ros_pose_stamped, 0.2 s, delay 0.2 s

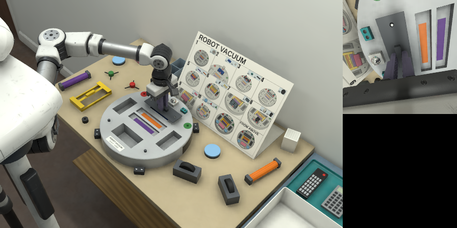R 702 -87 886, 1 0 -100, -99 15 -1, 11. Base. Camera -98 -742 1906, 55 42 -72, 61 -79 0
pose: {position: {x: 0.7021, y: -0.0872, z: 0.8861}, orientation: {x: -0.653, y: 0.758, z: -0.003, w: 0.001}}
gripper: {position: 0.0108}
base: {forward: 0.0000, left: 0.0000, turn_left: 0.000}

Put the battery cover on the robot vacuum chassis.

pose: {position: {x: 0.7021, y: -0.0871, z: 0.8766}, orientation: {x: -0.653, y: 0.757, z: -0.003, w: 0.001}}
gripper: {position: 0.0000}
base: {forward: -0.0002, left: 0.0001, turn_left: 0.000}
